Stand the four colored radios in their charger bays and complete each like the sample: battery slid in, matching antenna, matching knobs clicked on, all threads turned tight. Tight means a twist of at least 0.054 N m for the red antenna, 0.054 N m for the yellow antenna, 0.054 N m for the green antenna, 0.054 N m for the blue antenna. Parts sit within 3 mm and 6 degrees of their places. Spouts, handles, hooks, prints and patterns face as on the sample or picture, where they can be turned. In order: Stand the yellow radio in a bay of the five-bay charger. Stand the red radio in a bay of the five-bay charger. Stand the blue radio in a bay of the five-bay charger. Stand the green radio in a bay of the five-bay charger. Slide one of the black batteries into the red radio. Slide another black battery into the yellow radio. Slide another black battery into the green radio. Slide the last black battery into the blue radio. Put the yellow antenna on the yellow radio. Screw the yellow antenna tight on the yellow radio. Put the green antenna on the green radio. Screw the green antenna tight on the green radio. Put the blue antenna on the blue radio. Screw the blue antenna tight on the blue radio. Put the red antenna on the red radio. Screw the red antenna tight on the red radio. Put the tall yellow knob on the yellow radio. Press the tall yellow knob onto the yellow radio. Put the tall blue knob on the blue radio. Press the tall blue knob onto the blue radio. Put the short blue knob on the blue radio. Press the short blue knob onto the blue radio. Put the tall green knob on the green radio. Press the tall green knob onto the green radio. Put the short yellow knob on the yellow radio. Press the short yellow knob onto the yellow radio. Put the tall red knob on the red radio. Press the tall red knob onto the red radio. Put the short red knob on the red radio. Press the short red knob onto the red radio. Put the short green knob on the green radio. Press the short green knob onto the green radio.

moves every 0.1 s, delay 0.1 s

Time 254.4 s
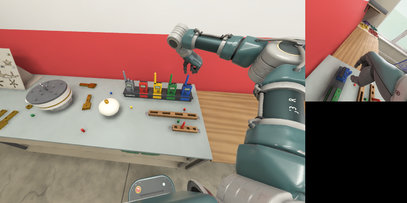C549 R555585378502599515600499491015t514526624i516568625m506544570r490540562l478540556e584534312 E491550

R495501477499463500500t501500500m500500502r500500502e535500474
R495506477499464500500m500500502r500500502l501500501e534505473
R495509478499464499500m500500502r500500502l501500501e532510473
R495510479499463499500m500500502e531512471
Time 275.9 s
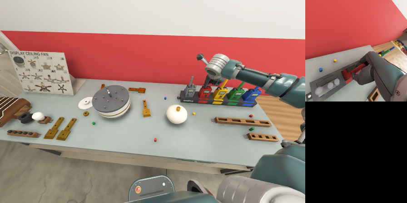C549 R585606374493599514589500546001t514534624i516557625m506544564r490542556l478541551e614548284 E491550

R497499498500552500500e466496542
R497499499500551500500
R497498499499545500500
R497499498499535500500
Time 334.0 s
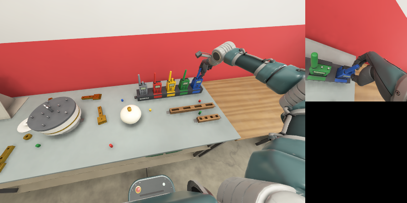C549 R583602398500600500514500599022t515528624i524565626m506564625r490543558l478541552e607548295 E491550

R500494507496500499500i500500499r500498505l501498504
R502497511495500498500r500500504l501499503
R501500512495500499500r500501503
R501503509496500499500r500500502l500500502
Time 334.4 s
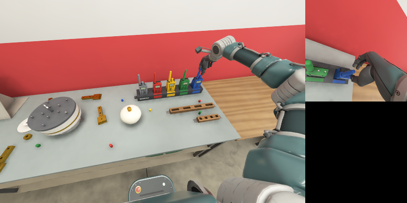C549 R584600402502600494514506599024t515527624i524566625m506566625r490541564l479538557e603546299 E491550

R501506504497500499500r500500502
R500507500l500500501e495501504
R500508498r500500501l500501501e498501502
R500509498t501501500
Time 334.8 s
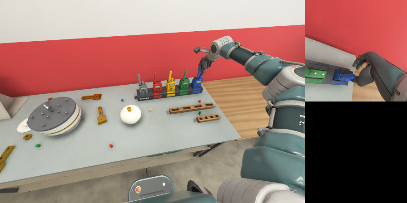C549 R585602404502599490514509599024t514526624i524566625m506566625r490541566l478538559e599547303 E491550

R500513498
R501516499
R502519499
R502521498
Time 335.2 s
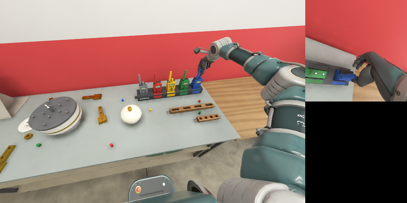C549 R585603406501600491514509599024t514526624i524566625m506566625r490541566l478539559e599547305 E491550

R502524497
R503526498t502501501
Rt503501501
hold
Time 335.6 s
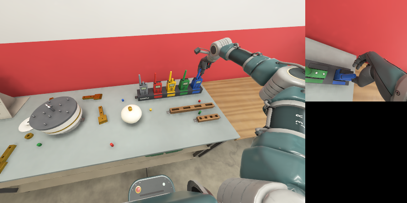C549 R585603406501600491514509599023t514527623i524566625m506566625r490541566l478539560e599548306 E491550

R502526499
Rt503501502
R502524498t503499502i500502500m500502500
R502513499
R501500499501500498500t504498501
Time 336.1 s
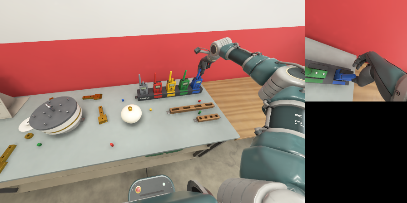C549 R585603406501600490514510599024t514528624i524567625m506566625r490541566l478539560e598548307 E491550

R498481499t503498501
R493460497502499499500e502483496
R482442493503497500500t499499500e500478498
R471440490502496500500t498500499e497479499
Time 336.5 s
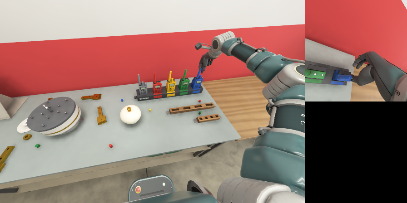C549 R584596404502599490514510599027t518526625i524568625m506568625r490541566l478539560e598544302 E491550

R458451489501497500500t498500499e493480501
R447464488501497500500
R439477486501497500500t499500500
R436487485501497500500
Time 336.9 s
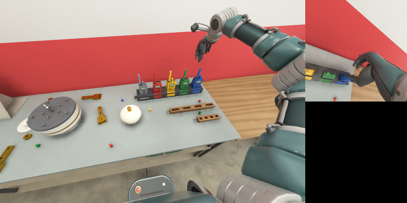C549 R571576401502600492509508599027t516526624i524568625m506568625r490541566l478539560e597535303 E491550

R434495484501497500500e484492511
R433500484501497501500e481493513
R433502484500497501500e477492514
R434503485500497501500e474494515
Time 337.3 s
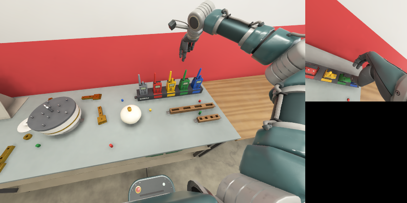C549 R541572394502600494504506600027t515526624i524568625m506568625r490541566l478539560e591532307 E491550

R434502485501496500500e471494516
R434503484501496500500e468495516
R434504484501497501500e465496516
R434507484501497501500e461498516
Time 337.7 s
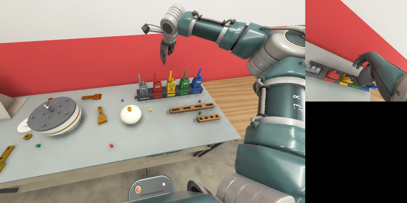C549 R517573389503600495500505600027t515526624i524568625m506568625r490541566l478539560e578528313 E491550

R435510485501497501500e459500515
R436514485501497500500e456503514
R437520485501497500500e456507512
R439525485501497501500e455510511
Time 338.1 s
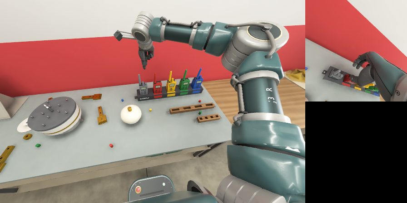C549 R486577381502600496495504600027t515526624i524568625m506568625r490541566l478539560e561528319 E491550

R443531486501497501500e457515509
R447537487501496501500e458518507
R453546489501497501500
R459551490502497501500
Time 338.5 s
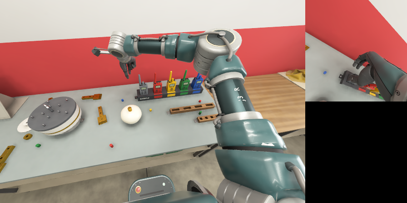C549 R462591376501600497490503599027t515526624i524568625m506568625r490541566l478539560e543533323 E491550

R468558492502497500500
R476560494501497500500e477534500
R486559495501497501500e483532500
R492553497501497501500
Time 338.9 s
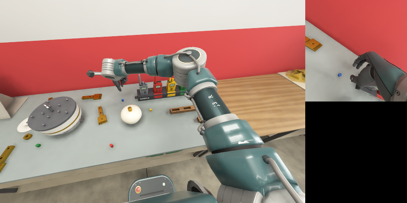C549 R448614372501600499486501599027t515526624i524568625m506568625r490541566l478539560e530546324 E491550

R497541498
R499528499
R500513499
hold
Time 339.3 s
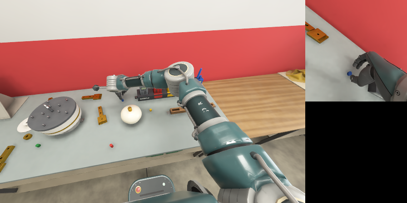C549 R446632372500600499483501599027t515526624i524568625m506568625r490541566l478539560e526557323 E491550

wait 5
R500500499
hold
hold
R500507498501499500500
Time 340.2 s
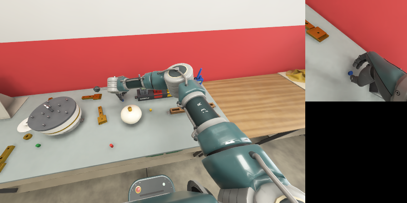C549 R446634372500600499483501599027t515526624i524568625m506568625r490541566l478539560e526558324 E491550

R501515496
R500517496
R499513498e494507499
R499507498
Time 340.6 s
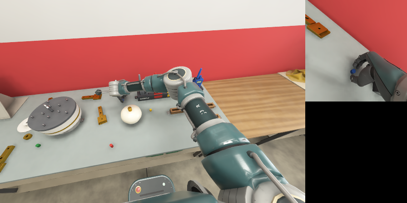C549 R446639371500600500482500598027t515526624i524568625m506568625r490541566l478539560e526560323 E491550

hold
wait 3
R500500500t500505500i500496500m500495500
hold
Rt500506500i500496500m500495500
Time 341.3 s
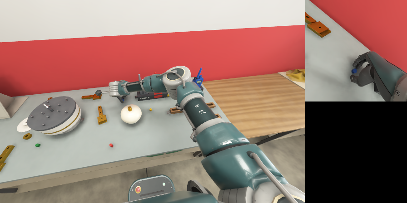C549 R446639371500600500482500598025t515526625i524567625m506567625r490541566l478539560e526560323 E491550

R500500499t500505500i500496500m500495500
Rt500505500i500496500m500495500
Rt500506500i500496501m500495500
Rt500506500i500496501m500495500
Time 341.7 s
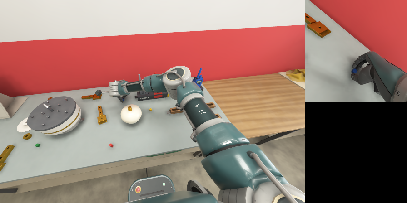C549 R446639371500600500482500598014t515532625i524562625m506560625r490541566l478539560e526560323 E491550

R500500499t500502499i500495500m500499500
Ri499493499
Rt500507498i499497499m500497499
Rt501513497i499496499m500494498r500500498l501500499
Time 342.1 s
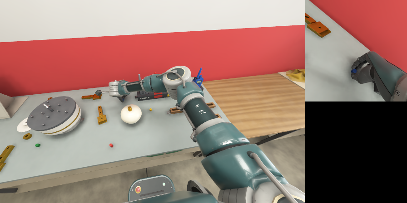C549 R446639371500600500482500598009t515533625i524557626m506558626r490541566l478539560e526560323 E491550

Rt501514497r500500497l501500497
Rt502514496i499494498m499494497
Ri498493497m499493497r500500497l501500497
R500498499r500500497
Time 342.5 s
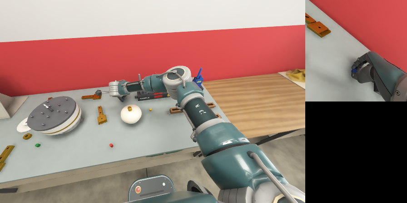C549 R446639371500600500482500598007t515535625i524558626m507557626r490541564l479539558e526560323 E491550

R500487499l500500498
R500474499500501500500r500500497l500500498
R502458499
R504447499500502500500r500501497l500501498
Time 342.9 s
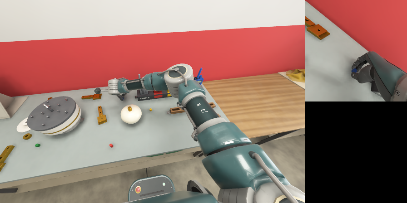C549 R446634371500600500483500599006t515535625i524558626m506557626r490540560l479540554e527557324 E491550

R510439501500502500500e513462501
R515438501500502500500t501514496l500501498
R522438503500502500500r499501498
R529441504499503500500l500501499
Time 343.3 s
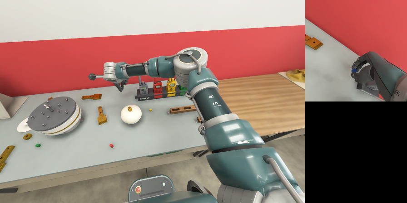C549 R450614372500600501485499599006t515535625i524558626m506556626r490541558l479540552e533543324 E491550

R536445506t502515494i499492497m500493496r499501499e532471495
R541450507500502500500t502517494i498491497m500492496r500501499e536473493
R547455508500503500500t502515495i498492498e539479492
R551460508t502513496i498493498m500494497e541484490
